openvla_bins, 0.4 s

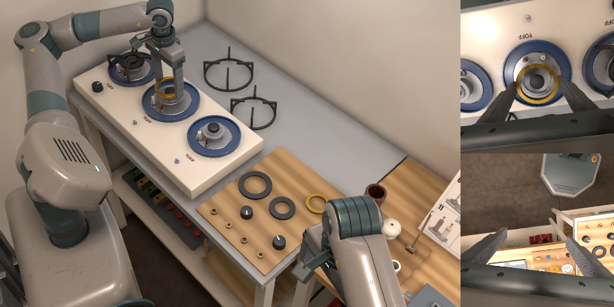R 175 265 902, 0 65 76, -44 -69 58, 128. L -187 -208 1497, 0 65 76, -67 -57 48, 89. Base. Camera 1135, 0 -64 -77

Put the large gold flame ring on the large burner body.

128 128 128 128 128 128 255 128 139 141 128 128 128 157 128 128 128
